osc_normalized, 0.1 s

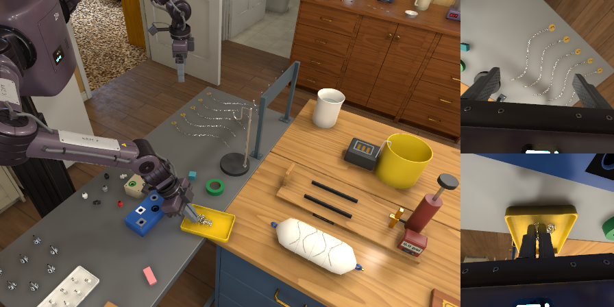R 561 -402 27, 48 -12 -87, 24 97 0, 4. L 509 48 278, 0 0 -100, 0 100 0, 110. Camera 612 -990 858, 6 72 -69, 100 -4 4

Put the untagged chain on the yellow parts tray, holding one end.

[-0.001, -0.004, 0.001, 0.000, 0.000, 0.000, 0.46, 0.000, 0.000, 0.000, 0.000, 0.000, 0.000, -1.00]
